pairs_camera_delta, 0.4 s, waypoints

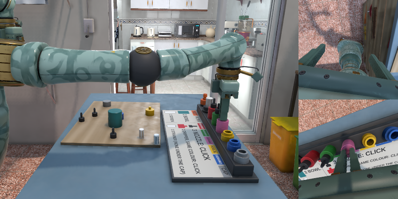R 233 50 809, -2 95 30, -7 30 -95, 9. L -568 -173 1055, -1 96 29, 95 11 -30, 110. Base. Camera 384, 1 -96 -30

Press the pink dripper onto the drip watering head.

R: position x=+0 y=+0 z=+1 rotation rx=-0.3 ry=+0.5 rz=+0.2 grip=+13 | L: position x=+0 y=+0 z=+0 | base forward=+0 left=+0 turn_left=+0.0
